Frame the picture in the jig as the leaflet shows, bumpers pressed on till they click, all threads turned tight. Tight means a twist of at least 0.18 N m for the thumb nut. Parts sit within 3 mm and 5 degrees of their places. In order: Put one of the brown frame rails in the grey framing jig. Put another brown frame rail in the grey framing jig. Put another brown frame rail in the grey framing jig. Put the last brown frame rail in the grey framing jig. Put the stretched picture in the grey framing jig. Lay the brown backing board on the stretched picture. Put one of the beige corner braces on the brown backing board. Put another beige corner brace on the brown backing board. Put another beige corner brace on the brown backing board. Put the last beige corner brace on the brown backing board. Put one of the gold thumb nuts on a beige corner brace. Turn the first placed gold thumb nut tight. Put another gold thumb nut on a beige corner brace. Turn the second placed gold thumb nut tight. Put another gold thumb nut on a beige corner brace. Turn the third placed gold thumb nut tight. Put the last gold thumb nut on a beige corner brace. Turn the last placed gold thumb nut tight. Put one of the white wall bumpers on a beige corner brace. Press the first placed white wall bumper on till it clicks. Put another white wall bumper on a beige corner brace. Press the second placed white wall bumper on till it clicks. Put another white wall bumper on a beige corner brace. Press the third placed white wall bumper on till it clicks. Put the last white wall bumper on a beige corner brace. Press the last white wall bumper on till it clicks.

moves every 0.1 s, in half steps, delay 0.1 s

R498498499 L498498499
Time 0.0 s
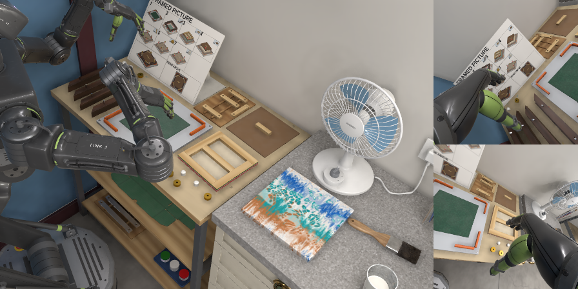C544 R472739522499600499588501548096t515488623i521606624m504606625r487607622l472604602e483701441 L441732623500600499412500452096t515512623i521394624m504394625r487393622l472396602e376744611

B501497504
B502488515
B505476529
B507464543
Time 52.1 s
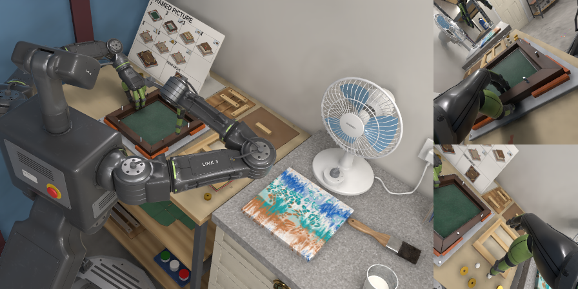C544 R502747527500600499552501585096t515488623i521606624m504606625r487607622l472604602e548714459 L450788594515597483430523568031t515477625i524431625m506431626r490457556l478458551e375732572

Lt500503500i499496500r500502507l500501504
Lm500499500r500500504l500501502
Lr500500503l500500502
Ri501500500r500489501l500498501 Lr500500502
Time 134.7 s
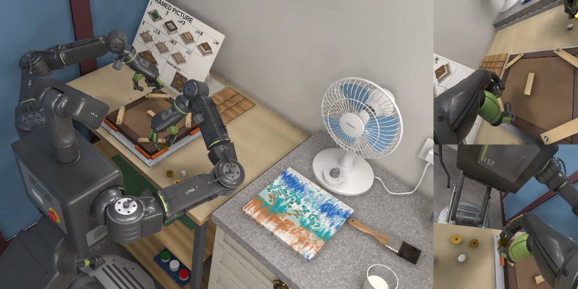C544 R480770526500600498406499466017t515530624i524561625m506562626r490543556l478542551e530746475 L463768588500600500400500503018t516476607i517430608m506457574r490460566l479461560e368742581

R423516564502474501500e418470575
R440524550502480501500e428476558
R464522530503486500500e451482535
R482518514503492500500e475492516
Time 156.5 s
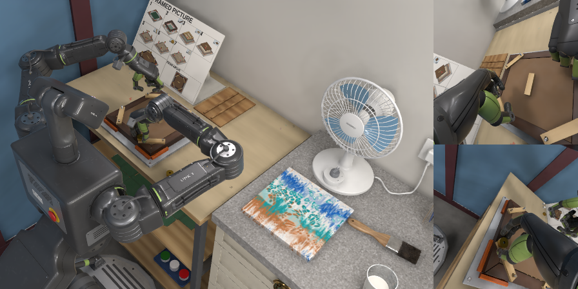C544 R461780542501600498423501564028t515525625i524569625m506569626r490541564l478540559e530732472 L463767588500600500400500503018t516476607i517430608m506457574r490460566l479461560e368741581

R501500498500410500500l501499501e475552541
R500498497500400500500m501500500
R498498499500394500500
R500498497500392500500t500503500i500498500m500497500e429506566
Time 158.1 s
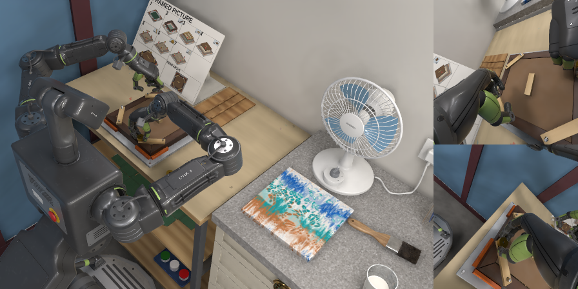C544 R461781542500600498423501564017t515529624i524561625m506561625r491540563l479539557e529727472 L463767588500600500400500503018t516476607i517430608m506457574r490460566l479461560e368742581

R498496496502572501500l500500498
R498496496500570500500r499500497l500500498e466436501
R500498497500576500500e475478516
R500498497501582498500m500492497r500501497l500501498e481508531
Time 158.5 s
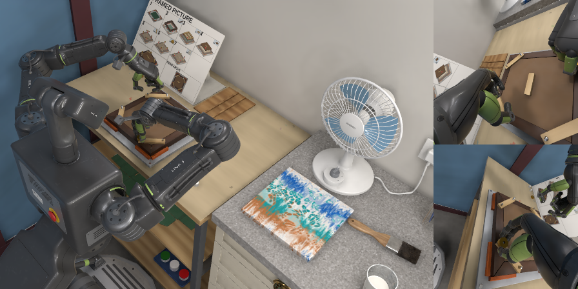C544 R461781542500600498475502597018t514529624i524561625m506561625r490540559l479540554e523710471 L463768588500600500400500503018t516476607i517430608m506457574r490460566l479461560e368742581

R500496497501588498500
R498496499501596498500
R497496498501596498500t501508498i499496499m500495498
R497496498501580498500t500501500i500499500m500499500r500500501e446508552
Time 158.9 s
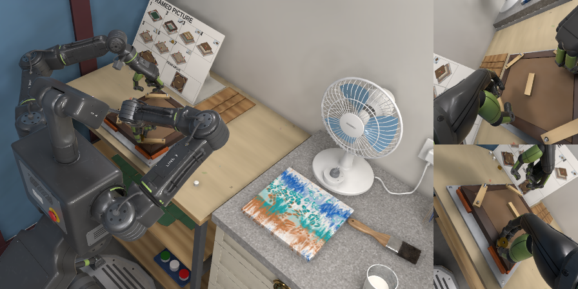C544 R462781542500600499542501591018t514529624i524562625m506561626r490541557l479540553e513708480 L463768588500600500400500503018t516476607i517430608m506457574r490460566l479461560e368741581

R500496497501554498500t500498500i500502500m500502500l500500501e470528540
R500496497500528500500t501496500i500504500m500503500
Rt501496500i500505500m500503499
Rt500498500
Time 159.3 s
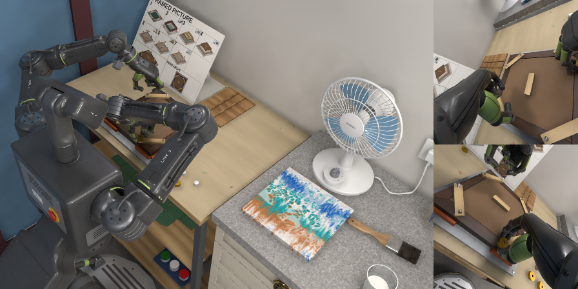C544 R461780542500600499563501577024t514526624i524565625m506565626r491541558l479540553e510711485 L463768588500600500400500503018t516476607i517430608m506457574r490460566l479461560e368742581

Rm500503500
R501500498500492497500i500501500m500503500r500499503l500499502e509514502
R501500498500470500500t501501500r500499504l501498503e535534492
R502500497500444500500r500499504l501498503
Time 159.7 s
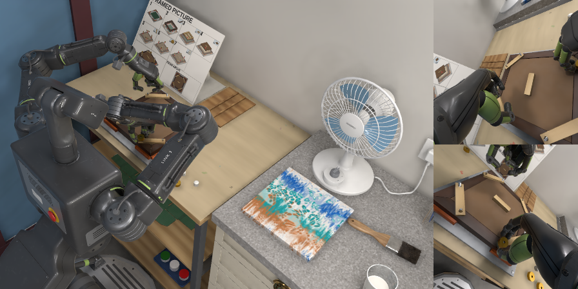C544 R461781542501600499559501580028t514524624i524567625m506568625r491540560l478540555e510712485 L463767588500600500400500503018t516476607i517430608m506457574r490460566l479461560e368741581

R501498496500418500500r499500504l501499502
R501498496500402500500l500500502
R500498497502402501500r500500502
R500498497502408501500r500500502l500500501
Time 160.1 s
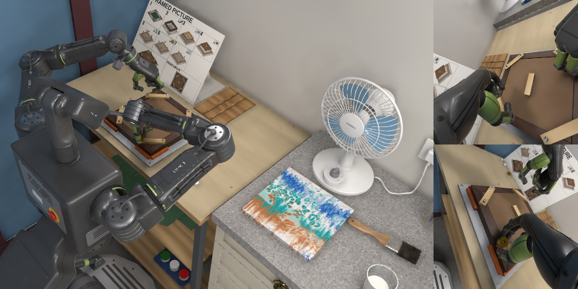C544 R461781542501600498493502600028t515525624i524568625m506569625r490540565l479538558e526722475 L463767588500600500400500503018t516476607i517430608m506457574r490460566l479461560e368741581

R500496497502414501500l500500501
R501496498502416501500
R500498500500418503500l500501501
R501498498499418502500e500542513
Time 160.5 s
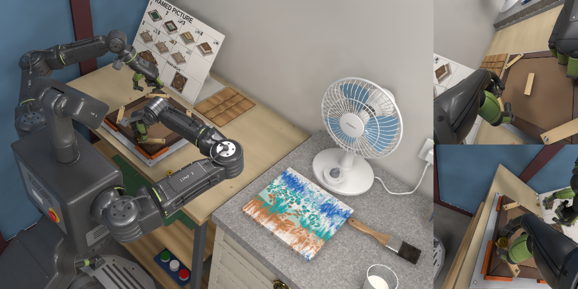C544 R461781542501600499441502581028t515525624i524568625m506569625r490540566l479538559e531729471 L463768588500600500400500503018t516476607i517430608m506457574r490460566l479461560e368741581

R500498497500416500500
R498498499503410500500
R500500497500400500500
R501498498500394500500
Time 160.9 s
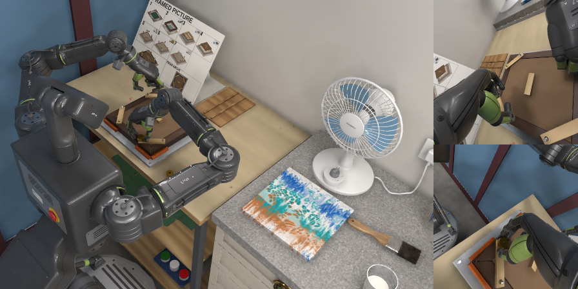C544 R461781542500600499404501528028t515525624i524568625m506569625r490540566l479539560e529739476 L463768588500600500400500503018t516476607i517430608m506457574r490460566l479461560e368741581

R500498497500392500500t500502500i500499500m500499500e430506569 Le498500499
R498498496500404500500t500505500i500495500m500495500e431476558
R500496497501428498500t500505500m500495500e442468544
R501496498501470498500t500500499i500495500m500495500
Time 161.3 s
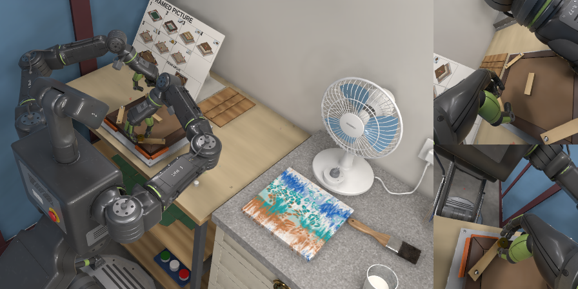C544 R461780542499600499410499457023t515527625i524565625m506566625r490540566l479539560e516741489 L463768588500600500400500503018t516476607i517430608m506457574r490460566l479461560e368741581

R500498497501516498500t500499500i500495500m500495500
R502500497501558498500i500499500m500495500
R502500497501590498500m500495500
R502498497500606500500t500503499i499497499m500499499e567482435
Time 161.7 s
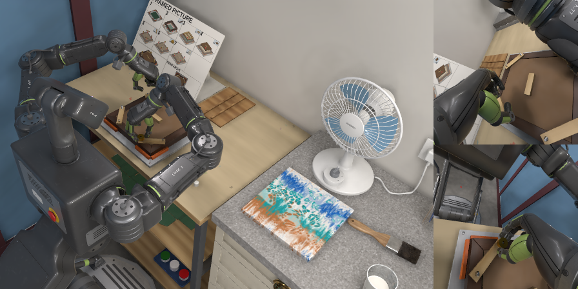C544 R461780542500600499403500476021t515526625i524562626m506561626r490540566l479539560e517740488 L463768588500600500400500503018t516476607i517430608m506457574r490460566l479461560e368741581

R501498498500610500500t501508498i499494499m500496498r500500498l500500499
R501498498502602501500t501513497i499493498m500493497r500500497l501500497
R500498497502590501500t501513497i499494498m499491496r500500497e522432453
R500498497502582501500t501513497i499494498r500500497l501501497
